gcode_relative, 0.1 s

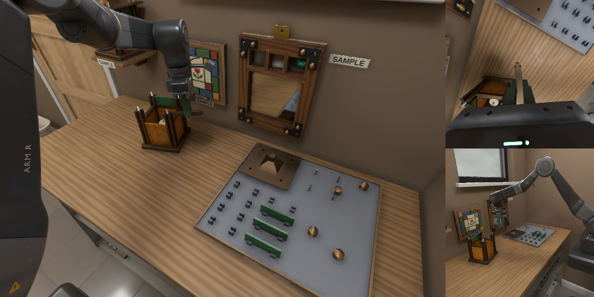R 668 171 207, 2 -4 -100, -86 -52 1, 12. Base. Camera 187 -252 596, 64 40 -66, 51 -86 -3

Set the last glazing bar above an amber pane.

G91 G1 X-2.2 Y27.5 Z7.4 A-0.1 B-0.2 C-2.6 S0.0
